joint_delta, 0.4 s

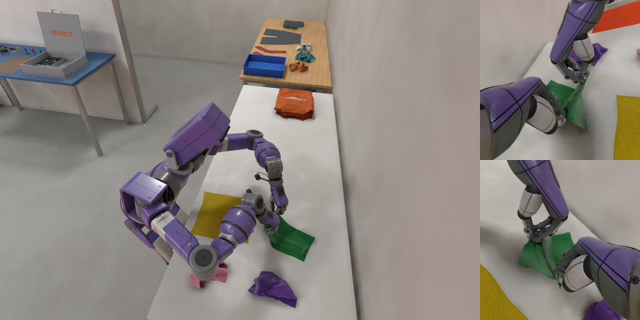R joints 112 24 -82 110 -118 80 -122, 476 43 912, -16 -4 -99, 87 47 -16, 0, tips 16 51 119, 22 55 125, 5 54 124, -12 50 121. L joints 92 58 -58 119 74 -72 24, 476 147 912, -16 -4 -99, -81 57 11, 0, tips 15 -45 121, 19 -57 125, 3 -54 124, -13 -51 122. Torso joints 370. Base. Camera 659 -687 1956, -30 69 -66, 91 41 2

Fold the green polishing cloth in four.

R502499503490510500490500t503519489i497481491m500492496r500501500 L505494501489508494495500t504475486i501520491m501508496r500500500 B500500500
